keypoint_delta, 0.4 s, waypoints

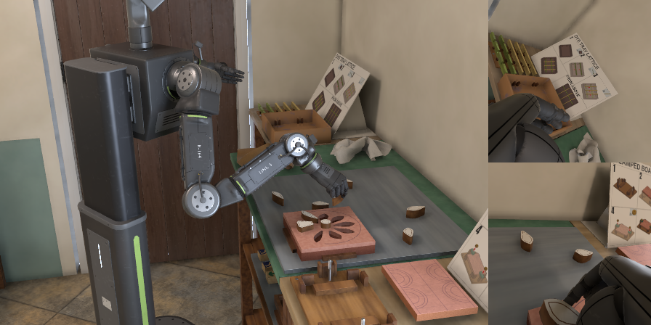R 244 707 1493, 24 91 34, 81 1 -59, 11, tips 13 22 104, 13 54 105, 5 37 53, -8 35 48, -18 35 43. L -41 488 2070, 90 15 -40, -34 -33 -88, 81, tips 13 10 103, 18 -89 104, 3 -89 105, -11 -90 102, -24 -88 86. Base. Camera 811, -1 38 93, 100 3 0

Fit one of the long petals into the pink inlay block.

R485521458525501485504500493t501510498i501490497m500500500r500500501l500500500 L500500500500500500500500500 B500500500
